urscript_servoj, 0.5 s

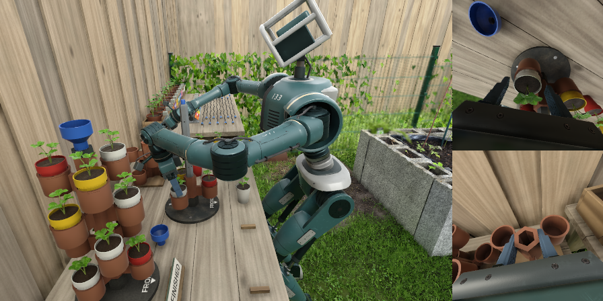R joints 91 58 -107 92 -145 34 69, 655 -344 151, 84 0 -54, 0 -100 1, 40. L joints 85 36 -86 83 -81 97 62, 481 179 131, -25 -7 -97, 25 -97 0, 72. Torso joints 300. Base. Camera 341 955 611, -4 -91 -41, -100 5 -2
servoj([1.5824, 1.0195, -1.8720, 1.5991, -2.5388, 0.5972, 1.2128]) # right
rq_move(163) # right
servoj([1.4829, 0.6326, -1.5075, 1.4427, -1.4138, 1.6955, 1.0777]) # left
rq_move(88) # left
set_torso([0.300])
set_base([0.000, 0.000, 0.0000])

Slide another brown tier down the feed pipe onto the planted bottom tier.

servoj([1.8182, 1.0491, -1.9002, 1.7466, -2.2692, 0.6989, 1.0055]) # right
rq_move(185) # right
servoj([1.6617, 0.7446, -1.4810, 1.5831, -1.4103, 1.7925, 0.9212]) # left
rq_move(81) # left
set_base([0.000, 0.000, 0.0001])
